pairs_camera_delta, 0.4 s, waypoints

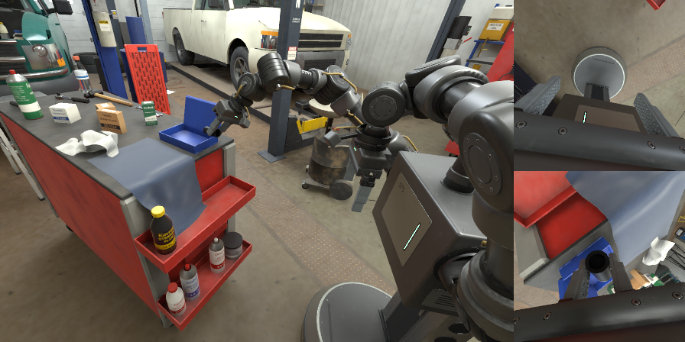R -149 -136 810, -66 57 49, -60 0 -80, 29. L 230 46 553, -5 83 55, 18 -53 83, 110. Camera 1368, 5 -83 -55

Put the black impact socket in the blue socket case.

R: position x=-69 y=-31 z=+49 rotation rx=+26.5 ry=-6.8 rz=-4.4 grip=-29 | L: position x=+0 y=+0 z=+0
